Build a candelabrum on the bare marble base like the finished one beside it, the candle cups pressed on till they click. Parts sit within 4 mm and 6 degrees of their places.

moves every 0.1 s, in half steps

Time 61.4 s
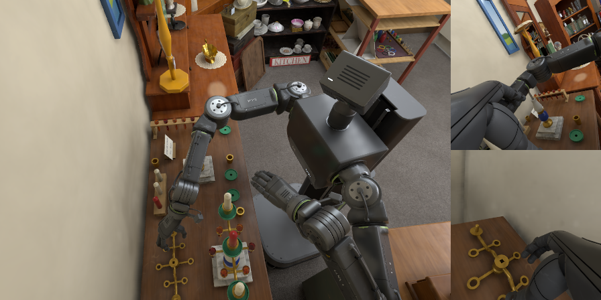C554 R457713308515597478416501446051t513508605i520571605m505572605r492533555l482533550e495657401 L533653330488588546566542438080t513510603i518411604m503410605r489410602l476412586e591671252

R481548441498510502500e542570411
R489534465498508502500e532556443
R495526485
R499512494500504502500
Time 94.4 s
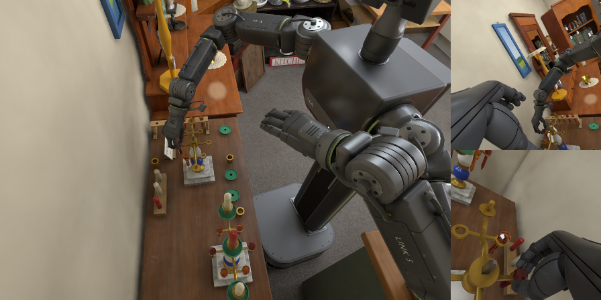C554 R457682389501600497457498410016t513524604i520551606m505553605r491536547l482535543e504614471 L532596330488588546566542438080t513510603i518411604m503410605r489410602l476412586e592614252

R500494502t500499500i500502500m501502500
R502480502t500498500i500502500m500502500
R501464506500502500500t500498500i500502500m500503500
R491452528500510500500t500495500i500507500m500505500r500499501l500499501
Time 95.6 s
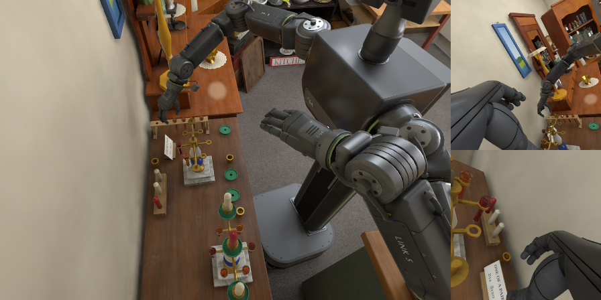C554 R446683425501600499430499429046t512510605i520568605m506569605r491534555l482533549e516611485 L532596330488588546566542438080t513510603i518411604m503410605r489410602l476412586e592614252

R479574604502524502500
R481578601502524502500l501500501
R482576597502524502500
R487570580502520500500
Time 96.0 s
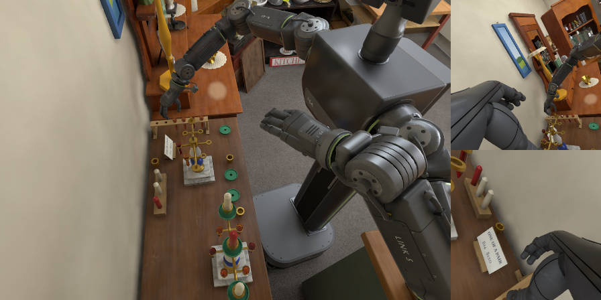C554 R443697443500600499420500440046t512510605i520568605m506569605r492534555l482533550e518615487 L532596331488588546566542438080t513510603i518411604m503410605r489410602l476412586e592614252

R489560559502516500500
R495544536502512500500
R497528517502508502500e490508490
R501512506
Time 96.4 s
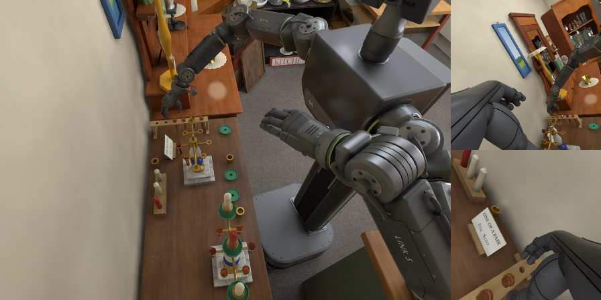C554 R442705449501600500416500445046t512510605i520568605m506569605r492534555l482533550e518619485 L532596331488588546566542438080t513510603i518411604m503410605r489410602l476412586e591614252

hold
hold
hold
R502514500500502500500t500505500i500495500m500495500
R500530498
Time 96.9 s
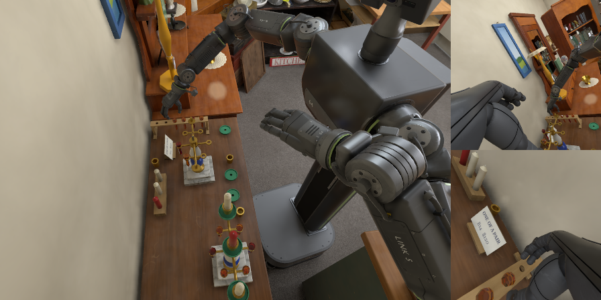C554 R442706449500600500416500446044t512511605i520567605m506568605r492534555l482533550e517619485 L532596331488588546566542438080t513510603i518411604m503410605r489410602l476412586e591614252

R502540498498502500500t500505500i500495500m500495500
R502538498t500504500i500495500m500495500
R502530500t500504500i500495500m500495500
R502522500t500504500i500495500m500495500
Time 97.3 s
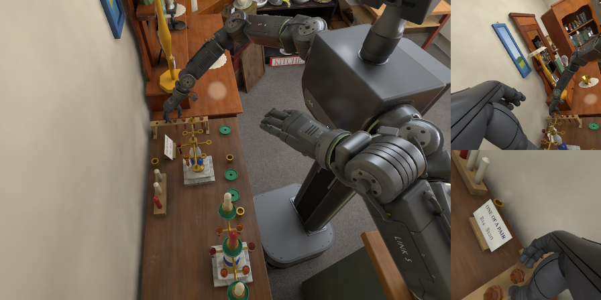C554 R442712449500600499415500447033t513516605i520561605m506562605r492534555l482533550e516624482 L532596330488588546566542438080t513510603i518411604m503410605r489410602l476412586e591614252

Rt500504500i500496500m500495500
Rt500505500i500496500m500495500
Rt500505500i500496500m500495500
Rt500505500i500496500m500495500
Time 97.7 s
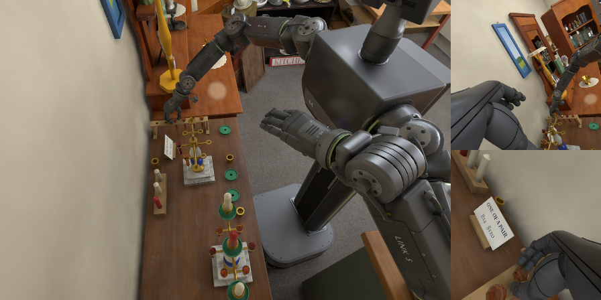C554 R442714449500600499415500447021t513522605i520555605m506555605r492534555l482533550e516625482 L532596331488588546566542438080t513510603i518411604m503410605r489410602l476412586e591614252

Rt500505500i500495500m500495500
Rt500503500i500495500m500497500
Rt500500499i500495500m500501500
Rt500505499i499499500m500498499
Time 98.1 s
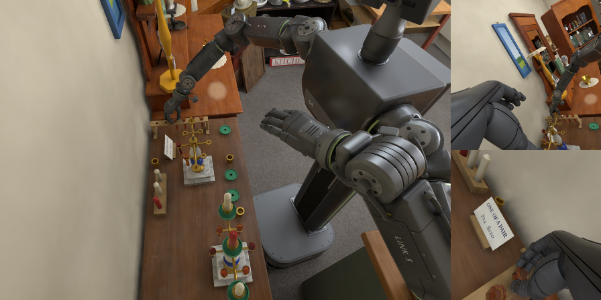C554 R442714449500600499415500447017t513523605i520551606m506553606r492534555l482533550e516625482 L532596331488588546566542438080t513510603i518411604m503410605r489410602l476412586e591614252

Rt500510498i499498499m499496499r500500499l500500499
Rt501512497i499497498m499495498r500500497l500500498
R502496500
R502492500i499495499m500494498l501500498
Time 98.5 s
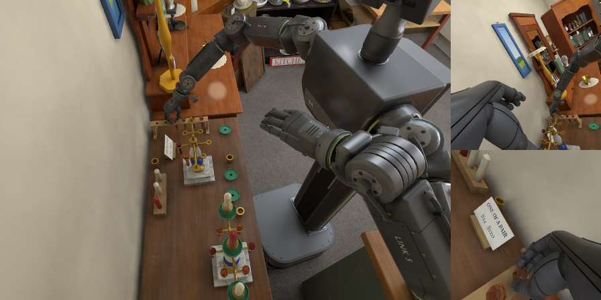C554 R442714449500600499415500447015t513525605i520552605m505553605r492534553l482533548e516625482 L532596331488588546566542438080t513510603i518411604m503410605r489410602l476412586e591614252

R502478500i499495499r500500498l501500498
R502464500r500500498
R502448500r500500498l500500498
R502438500t500511497r500500498l500500498
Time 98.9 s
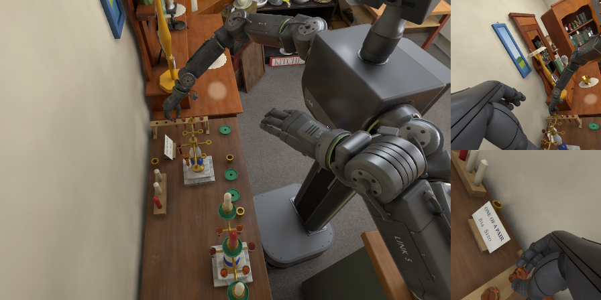C554 R441709449500600499415500447015t513525604i520552606m505552606r492534551l483533546e517621484 L532596331488588546566542438080t513510603i518411604m503410605r489410602l476412586e591614252

R504432499r500500498
R504430499i499494498r500500498l500500498e510462519
R507426493500494500500r500501498
R511420482500486500500m500493497l500501499
